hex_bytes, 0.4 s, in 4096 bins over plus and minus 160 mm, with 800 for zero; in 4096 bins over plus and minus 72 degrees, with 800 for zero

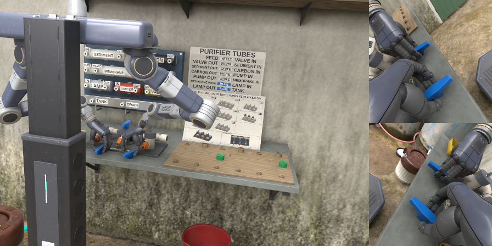R -212 556 1484, 0 100 0, -97 0 24, 31, tips 19 23 125, 19 70 126, 6 68 125, -10 42 57, -22 41 52. L -358 558 1513, 0 100 0, -97 0 24, 32, tips 17 -23 124, 25 -71 126, 5 -69 126, -10 -41 58, -22 -40 52. Base. Camera 582, 2 26 97, 100 -7 0

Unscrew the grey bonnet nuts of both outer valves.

7F37FF6408007F48565347EF7947FD8278648037FF8858047F78018537FF7EE8307F380D6848007F68285407FE8647FC80079A7FD8027957FC8017F98387FA7EC839800800800
